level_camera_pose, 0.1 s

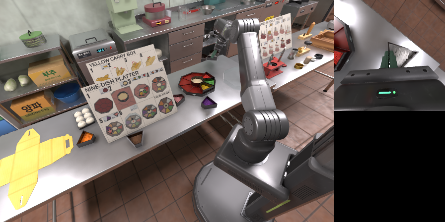R 313 588 1125, -33 94 11, 33 0 95, 2. Base. Camera 670, -5 72 69, 100 7 0
R578647531467594511533500595002 B500500500

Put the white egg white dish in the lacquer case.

R571641524470594518551500586000
